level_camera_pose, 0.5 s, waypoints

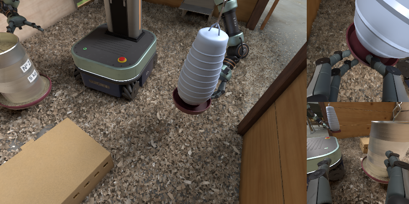R -647 498 873, 68 19 -71, -71 -6 -70, 126, tips 0 -75 146, 12 74 147, -12 74 147. L 285 574 550, -52 62 -58, -83 -20 53, 26, tips 0 28 146, 12 -25 146, -12 -5 146. Camera 825, 4 76 65, 100 -6 0
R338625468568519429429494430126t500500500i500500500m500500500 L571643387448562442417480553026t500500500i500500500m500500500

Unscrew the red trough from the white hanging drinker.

L569644396471565429404480520037t500512497m500497500
